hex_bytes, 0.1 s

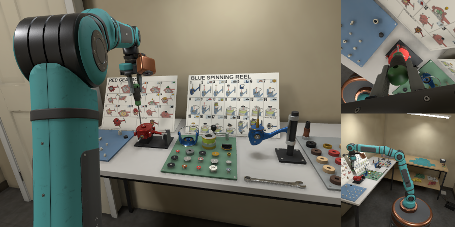R -171 194 913, 0 100 0, 77 0 63, 31. Base. Camera 430, -2 33 94, 100 7 0

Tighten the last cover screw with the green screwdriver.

80380280A8037FE57AFFF800800800
